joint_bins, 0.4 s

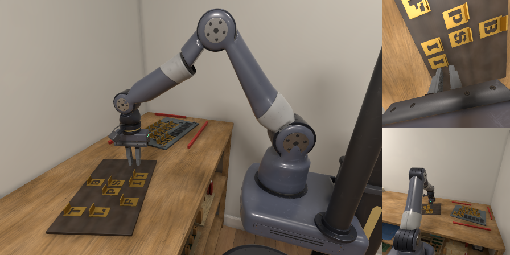R joints -10 44 78 0 58 84, 557 88 62, 0 0 -100, 96 28 0, 17. Torso joints 503. Base. Camera 162 636 468, 29 -88 -39, -95 -32 1

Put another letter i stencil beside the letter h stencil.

124 131 128 127 126 130 39 128 128 128 128
